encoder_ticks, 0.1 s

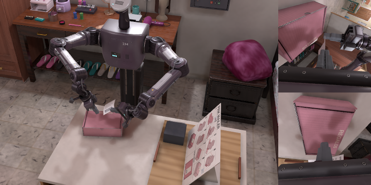R joints 103 23 -105 78 -68 34 37, 531 -25 135, -17 37 -91, -91 -41 0, 0. L joints 98 42 -113 76 -28 70 -20, 541 81 182, -31 -87 -39, 19 -46 87, 0. Torso joints 728. Base. Camera 1851 589 1450, -75 -20 -63, -27 96 1
3224,2310,852,2941,1271,2433,2463,0,3165,2524,757,2918,1734,2847,1821,0,728,0,0,2048

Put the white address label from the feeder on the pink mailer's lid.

3224,2312,853,2943,1271,2432,2464,0,3166,2525,758,2920,1733,2845,1821,0,728,13,30,1991
